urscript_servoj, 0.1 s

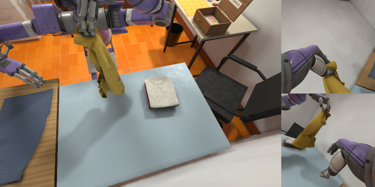R joints 77 89 -21 118 129 -41 -26, 484 -227 260, 34 47 -81, 56 59 58, 70, tips 15 5 124, 21 89 125, 4 89 125, -12 89 122. L joints 151 44 -61 103 79 -58 36, 532 46 502, 56 -43 -71, -57 43 -71, 4, tips 16 -33 125, 21 -52 126, 3 -52 126, -13 -47 122. Torso joints 290. Base. Camera 908 109 758, -46 15 -88, 25 97 4
servoj([1.3359, 1.5492, -0.3717, 2.0676, 2.2482, -0.7070, -0.4490]) # right
rq_move(70) # right
set_thumb([0.015, 0.005, 0.124]) # right
set_index([0.021, 0.089, 0.125]) # right
set_middle([0.004, 0.089, 0.125]) # right
set_ring([-0.012, 0.089, 0.122]) # right
servoj([2.6403, 0.7737, -1.0727, 1.7939, 1.3850, -1.0192, 0.6254]) # left
rq_move(244) # left
set_thumb([0.016, -0.033, 0.125]) # left
set_index([0.021, -0.052, 0.126]) # left
set_middle([0.003, -0.052, 0.126]) # left
set_ring([-0.013, -0.047, 0.122]) # left
set_torso([0.290])
set_base([0.000, 0.000, 0.0000])

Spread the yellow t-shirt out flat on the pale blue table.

servoj([1.3265, 1.5383, -0.3809, 2.0670, 2.2461, -0.6867, -0.3718]) # right
rq_move(71) # right
set_middle([0.004, 0.088, 0.125]) # right
set_ring([-0.012, 0.090, 0.122]) # right
servoj([2.6045, 0.7798, -1.0412, 1.7502, 1.4904, -0.9874, 0.4924]) # left
rq_move(255) # left
set_thumb([0.016, -0.048, 0.121]) # left
set_index([0.020, -0.042, 0.122]) # left
set_middle([0.004, -0.048, 0.124]) # left
